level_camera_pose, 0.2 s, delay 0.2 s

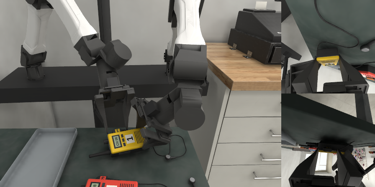R -63 345 453, 26 60 -76, 95 0 32, 54. L 12 359 429, -71 70 6, 29 37 -89, 58. Camera 393, 1 46 89, 100 -2 0
R484586363526560424595500532054 L503590357429570506529537411058

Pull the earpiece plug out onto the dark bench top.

R484586363526559424595500532054 L503590357429570506529536411048
